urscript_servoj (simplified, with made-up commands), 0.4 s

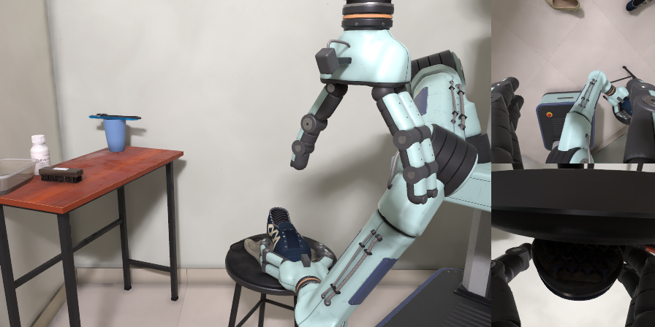R joints -22 109 -48 81 -44 95 36, 346 -413 466, -64 -77 0, 77 -64 2, 111, tips 0 -68 177, 15 65 178, -15 65 178. L joints -43 57 -24 62 -23 87 92, 638 -90 802, 0 0 -100, 0 -100 0, 152, tips 0 92 177, 15 -91 178, -15 -91 178. Torso joints 279. Camera 1125 185 956, -69 -68 -26, -70 71 1
right: servoj([-0.3802, 1.9047, -0.8422, 1.4063, -0.7643, 1.6503, 0.6222])
right: rq_move(70)
right: set_thumb([0.000, -0.068, 0.177])
right: set_index([0.015, 0.065, 0.178])
right: set_middle([-0.015, 0.065, 0.178])
left: servoj([-0.7592, 0.9878, -0.4174, 1.0900, -0.4039, 1.5187, 1.6031])
left: rq_move(0)
left: set_thumb([0.000, 0.092, 0.177])
left: set_index([0.015, -0.091, 0.178])
left: set_middle([-0.015, -0.091, 0.178])
set_torso([0.279])

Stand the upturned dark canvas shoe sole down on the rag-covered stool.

right: servoj([-0.4014, 1.8679, -0.8348, 1.4421, -0.7566, 1.6265, 0.6253])
right: rq_move(73)
right: set_thumb([0.000, -0.067, 0.177])
right: set_index([0.015, 0.064, 0.178])
